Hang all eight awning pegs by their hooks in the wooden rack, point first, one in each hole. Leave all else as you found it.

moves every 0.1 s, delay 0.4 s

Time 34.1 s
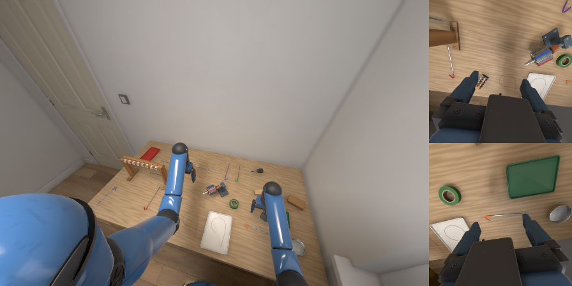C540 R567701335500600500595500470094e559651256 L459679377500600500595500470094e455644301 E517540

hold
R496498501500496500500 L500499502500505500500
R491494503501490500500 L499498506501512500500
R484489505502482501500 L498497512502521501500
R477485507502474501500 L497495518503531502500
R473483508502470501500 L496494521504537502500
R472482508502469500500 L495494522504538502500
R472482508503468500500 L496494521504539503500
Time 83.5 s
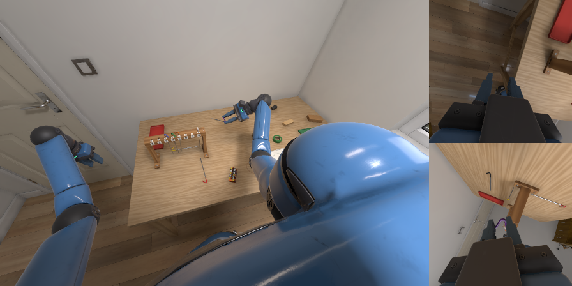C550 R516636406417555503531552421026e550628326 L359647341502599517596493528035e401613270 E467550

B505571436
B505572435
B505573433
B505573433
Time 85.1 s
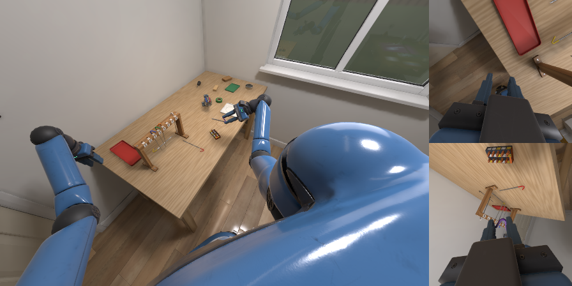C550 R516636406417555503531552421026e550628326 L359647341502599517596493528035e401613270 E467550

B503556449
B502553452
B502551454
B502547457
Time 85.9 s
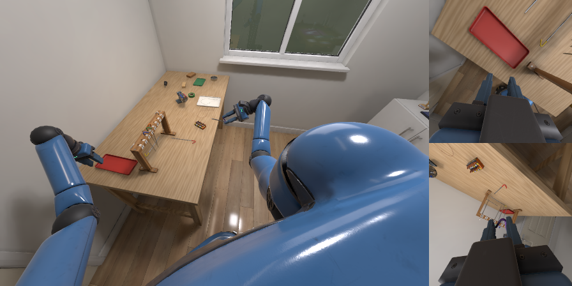C550 R516636406417555503531552421026e551628327 L359647341502599517596493528035e402613270 E467550

B501528475
B501524478
B501520482
B500516486
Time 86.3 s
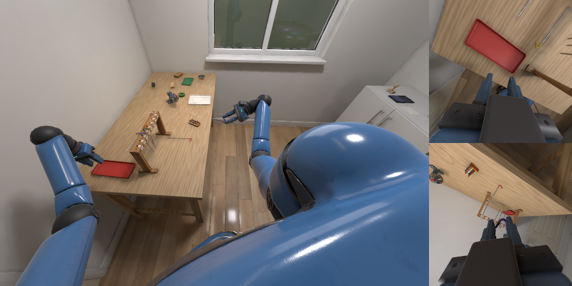C550 R516636406417555503532552421026e551628328 L359647341502599517596493528035e403613270 E467550

B500511490
B500506494
B500503497
B503505495
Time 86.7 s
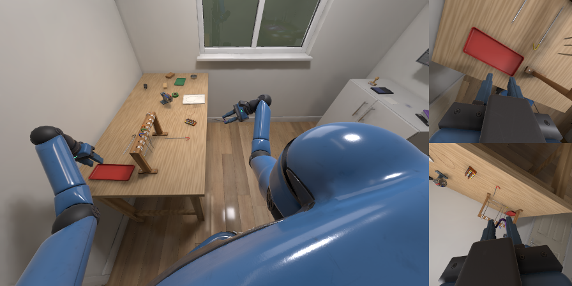C550 R516636406417555503532552421026e551628329 L359647341502599517596493528035e404613270 E467550

B507512488
B512520479
B517527471
B522534465
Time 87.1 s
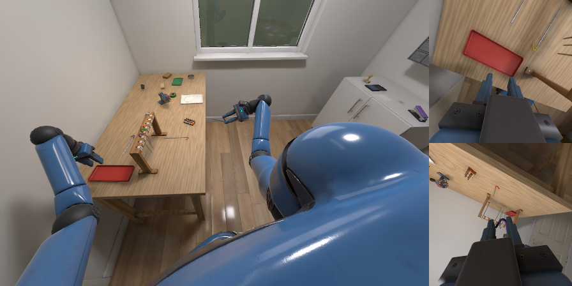C550 R516636406417555503532552421026e551628329 L359647341502599517596493528035e403613270 E467550

B525540459
B528544453
B531547449
B533549447
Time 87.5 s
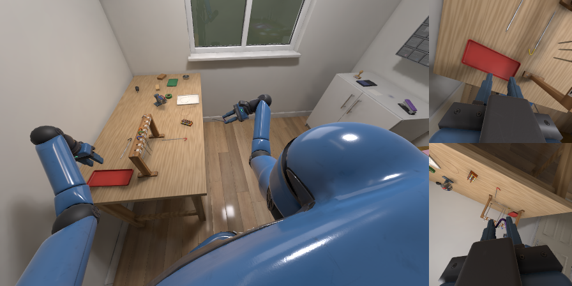C550 R516636406417555503531552421026e550628328 L359646341502599517596493528035e401613271 E467550

B534551445
B533551446
B532549447
B531546450
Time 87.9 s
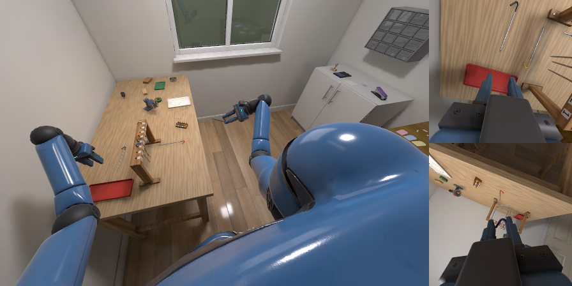C550 R516636406417555503531552421026e550628328 L359647341502599517596493528035e401613272 E467550

B528543454
B524539459
B521533465
B517526472
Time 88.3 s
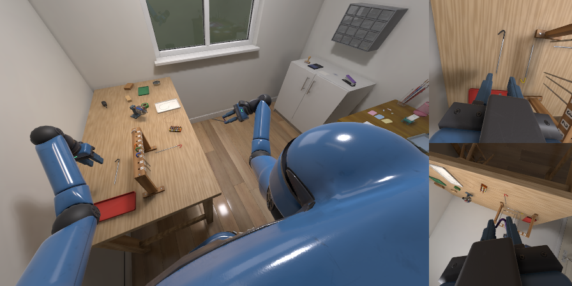C550 R516636406417555503532552421026e551628328 L360647341502599517596493528035e402613272 E467550

B512519480
B506511488
hold
hold
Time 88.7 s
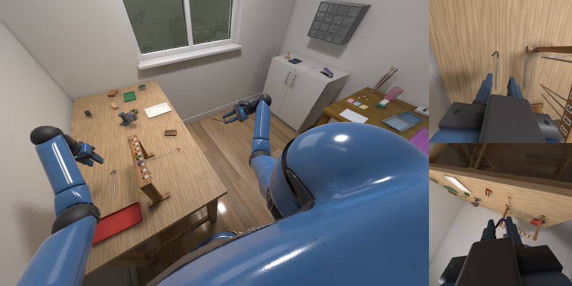C550 R516636406417555503532552421026e551628329 L360647341502599517596493528035e403613271 E467550

hold
hold
hold
hold
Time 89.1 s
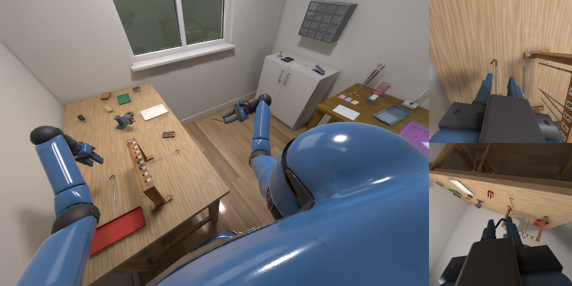C550 R516636406417555503532552420026e552628329 L360647341503599517596493528035e404613269 E467550

hold
hold
hold
R500503500e500503500 L500502500e500503500
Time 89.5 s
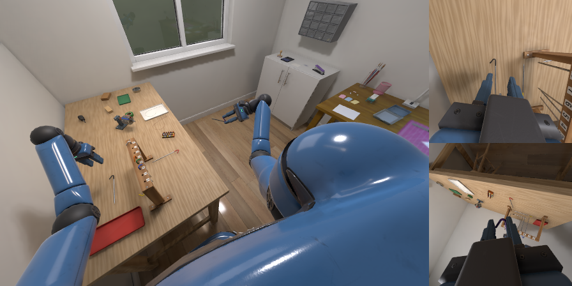C550 R516636406417555503532552421026e551628329 L359647341502599517596493528035e403613270 E467550

R500509500e500510500 L500510500e500510500
R500517500e500517500 L500518500e500518500
R500523500e500521499 L500523500e500522499
R500525500e500522499 L500525500e500522499
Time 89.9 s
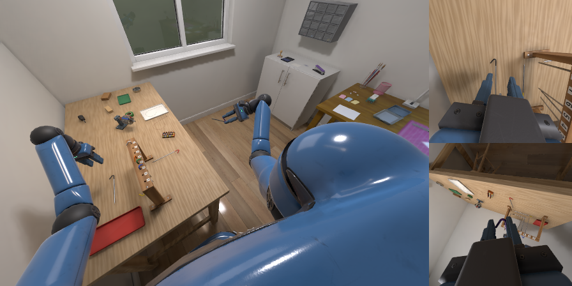C550 R516636406417555503532552421026e551628329 L359647341502599517596493528035e403613270 E467550

R500523499e500521499 L500523500e500521499
R500520499e500520500 L500520499e500520500
R500519499e500520500 L500519499e500520500
R500517500e500519501 L500517500e500519500
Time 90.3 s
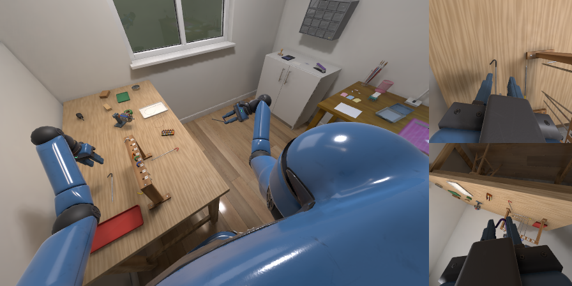C550 R516637406417555503532552421026e551629329 L359648341502599517596493528035e404614269 E467550

R500511500e500517502 L500511500e499516501
hold
hold
hold
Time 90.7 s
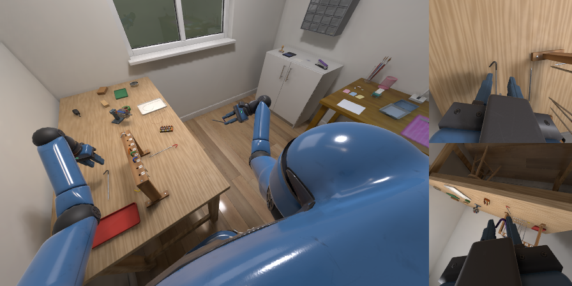C550 R516638406417555503532552421026e551629329 L359649341502599517596493528035e404614269 E467550

hold
hold
R494497496504497501500 L500500500500500500515
R486491491509493502500 L500499500
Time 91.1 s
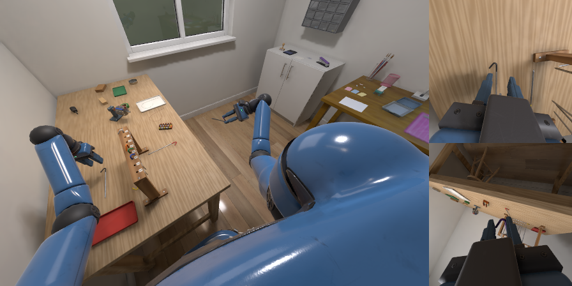C550 R516636406417555503532552421026e551628329 L359647341502599517596493528035e403613270 E467550

R475482483515487504500 L499498500499499500500
R465475476522481507500 L498497501
R459471471526479509500 L498496501499499500500
R457469468528478509500 L498496500499499500500
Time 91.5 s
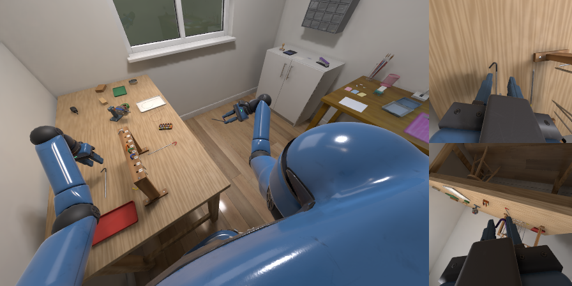C550 R514635404416554503534556424026e550629328 L359647341502599517596493528035e403613269 E467550

R458468466529478510500 L498496500499499500500
R458468464529479511500 L498496501498498500500
R458467462529480512500 L498496501
R459466461529481513500 L498495501499499501500
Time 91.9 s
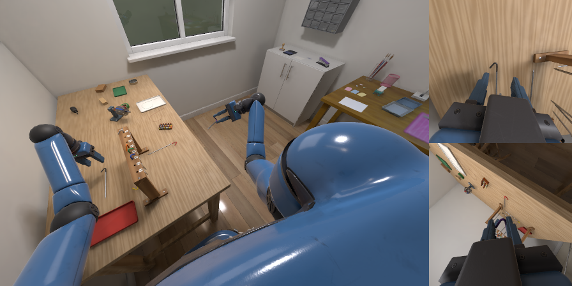C550 R501626395412547497543577453026e545632325 L359646341502599516596493529050e403611271 E467550

R460465459529482515500 L498496500499499501500
R460466457528482515500 L498496501499499500500
R461466456528483516500 L498496501498499500500
R463465455528484517500 L498495501
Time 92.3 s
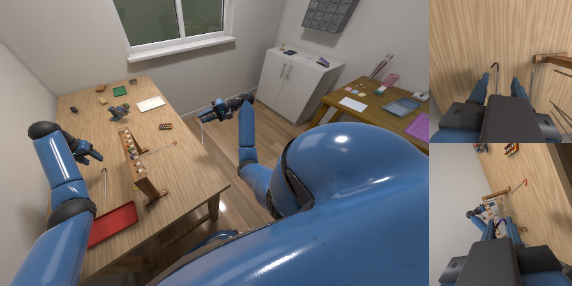C550 R479610378408536486534593513026e536636321 L358644342502599513595494531050e402608272 E467550

R465465453526485518500 L498496500499498500500
R466465452525486519500 L498495500499498500500
R467466451524488520500 L498495501499499501500
R468467450523488521500 L498495501499499501500
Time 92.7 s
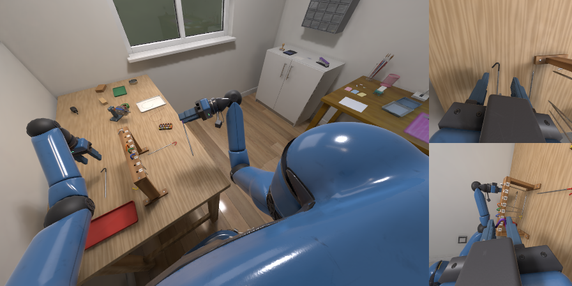C550 R462594359406523474504581558026e528637318 L357642342501599511594496533050e401605274 E467550

R470471448523489521500 L498496501499498500500
R471477448522490520500 L498495500498498500500
R474488452520491516500 L498495500
R479498460517493511500 L498495501499499501500
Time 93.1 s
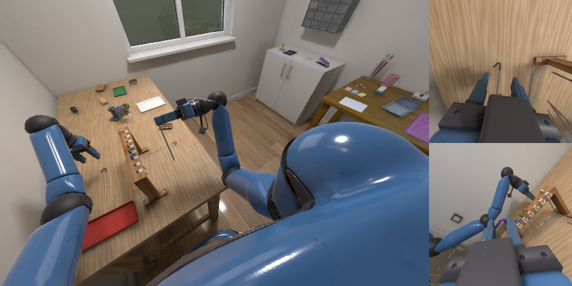C550 R446579337408508461470549582026e518637314 L356640343500600509594497535050e401603275 E467550

R486504474512495507500 L498497501
R493505485507497504500 L499497501499499500500
R497503494 L500498500
hold
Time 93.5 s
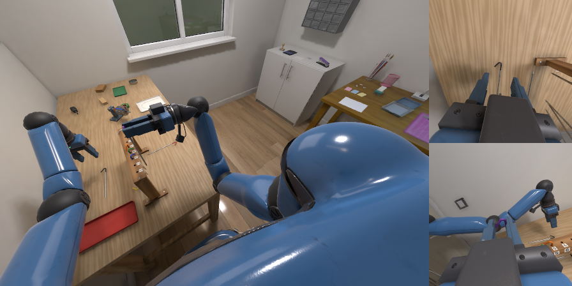C550 R434571315414499449449510585026e510638308 L355638343500600507593498537050e400600276 E467550

R500500500
hold
hold
R500502501
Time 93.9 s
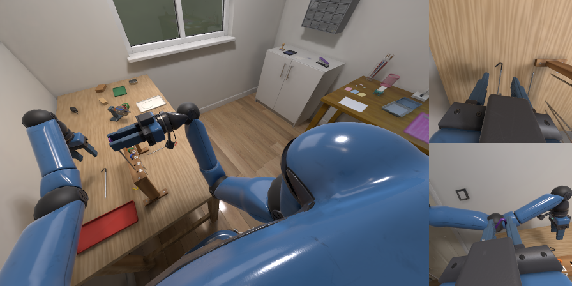C550 R431573309416499446446500584026e508639306 L354637343499600506592499538050e400599277 E467550

R500505502
R500507502
R500508501
R500507500
R500506499
hold
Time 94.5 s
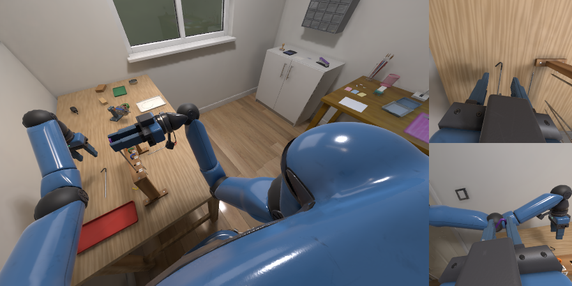C550 R430574310416500446446500584026e509639305 L354637343499600506592499538050e400599277 E467550

hold
hold
hold
hold
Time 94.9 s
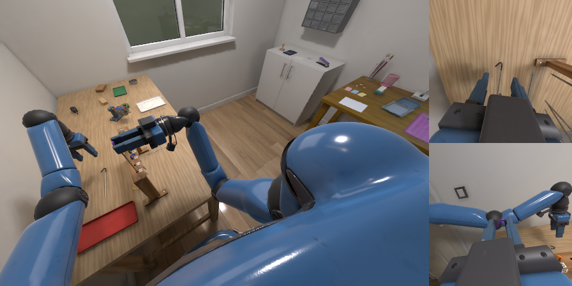C550 R430578310416500446446500584026e510641303 L354637343499600506592499538050e400599277 E467550

R501499500
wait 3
R500508499
R500519499
R500531499
R501540499
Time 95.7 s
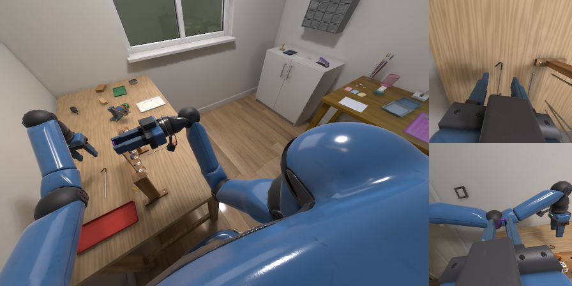C550 R431577310416500446446500584026e510641303 L354637343499600506592499538050e400599277 E467550

R501545499
R501546500
R500543500501500499500
R500537499
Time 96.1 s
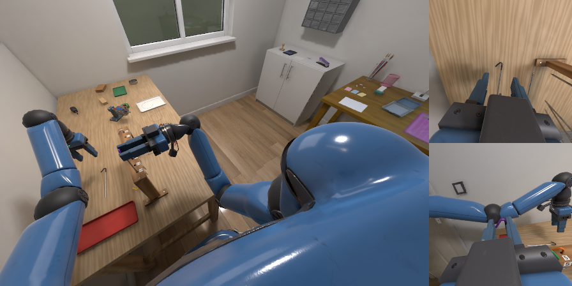C550 R431590310416499446446500584026e516646296 L354637343499600506592498538050e400599277 E467550

R501527499
R501516500500500500510
R501507500500500500509
hold
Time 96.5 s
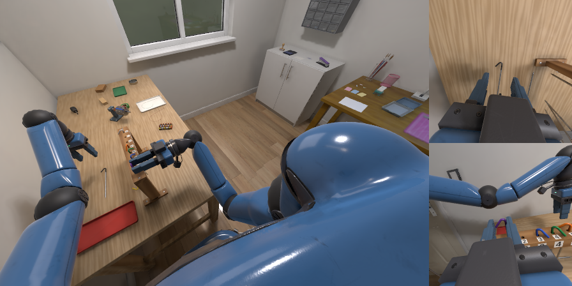C550 R431609310416500446446500584026e523650288 L354637343499600506592498538050e400599277 E467550

hold
hold
hold
hold
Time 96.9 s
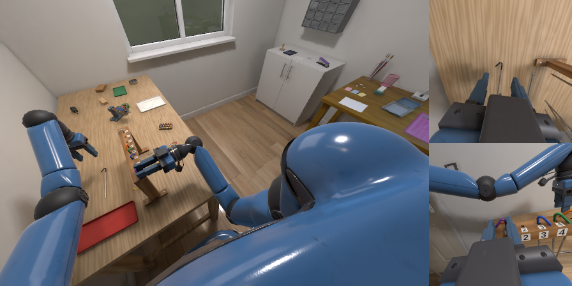C550 R431614309416500446446500584026e524650286 L355637343499600506592498538050e400599277 E467550

hold
R503497506499501498500 L500500500
R507495513497502495500 L500501500
R507498524493504487500 L500502499499499500500
R505502535488508478500 L500503499
